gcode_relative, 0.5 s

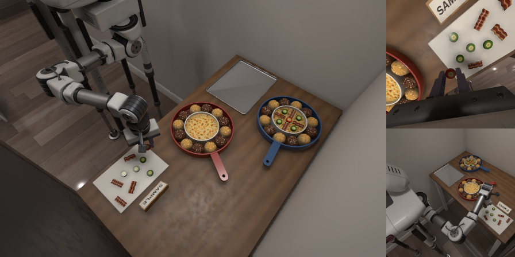R 637 -273 86, 1 -1 -100, -39 -92 1, 25. Camera 1032 -456 830, -36 40 -84, 75 66 0

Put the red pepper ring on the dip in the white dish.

G91 G1 X39.1 Y114.2 Z-1.7 A0.0 B0.0 C0.0 S24.9
